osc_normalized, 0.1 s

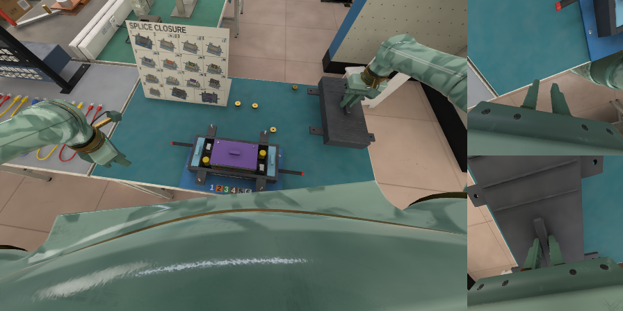R 503 -512 117, 1 0 -100, 25 97 0, 16. L 332 329 147, 1 -1 -100, -77 -64 0, 24. Base. Camera 104 -7 615, 40 -4 -92, -10 -99 0

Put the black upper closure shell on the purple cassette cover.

[-0.025, 0.069, 0.106, -0.004, 0.004, -0.058, 1.00, 0.000, 0.000, 0.000, 0.000, 0.000, 0.000, 0.56, 0.000, 0.000, 0.000]
